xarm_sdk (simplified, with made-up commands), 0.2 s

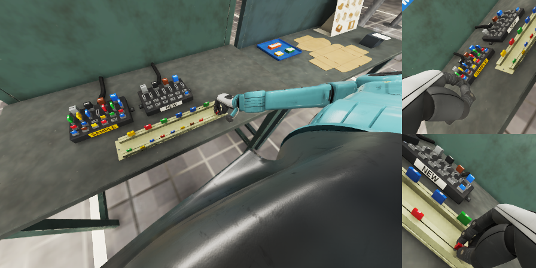R 409 -379 39, 20 3 -98, 97 -14 19, 0, tips 17 42 123, 26 57 126, 6 48 122. L 365 303 238, 0 0 -100, -91 42 0, 0, tips 33 -78 95, 29 -110 121, 6 -40 64. Base. Camera 110 -42 528, 43 -33 -84, -61 -80 0
right.set_servo_cartesian([408.8, -379.0, 39.2, 168.8, -3.4, 82.6])
right.set_gripper_position(0)
right.move_thumb(17.4, 42.2, 123.1)
right.move_index(25.7, 56.6, 126.3)
right.move_middle(6.1, 48.0, 122.4)
left.set_servo_cartesian([364.6, 302.5, 237.9, 180.0, 0.0, -114.9])
left.set_gripper_position(0)
left.move_thumb(32.6, -78.2, 94.7)
left.move_index(28.7, -109.6, 121.3)
left.move_middle(5.6, -39.9, 63.7)
base.move(0.0, 0.0, 0.0)

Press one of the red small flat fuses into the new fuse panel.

right.set_servo_cartesian([408.5, -379.1, 38.1, 168.9, -3.4, 82.6])
right.move_thumb(16.4, 48.7, 120.6)
right.move_index(23.7, 50.1, 124.3)
right.move_middle(6.0, 46.8, 121.7)
left.set_servo_cartesian([364.8, 302.4, 237.9, 180.0, 0.0, -114.9])
left.move_thumb(32.5, -78.4, 94.7)
left.move_index(28.6, -108.7, 121.3)
left.move_middle(5.5, -40.3, 64.0)
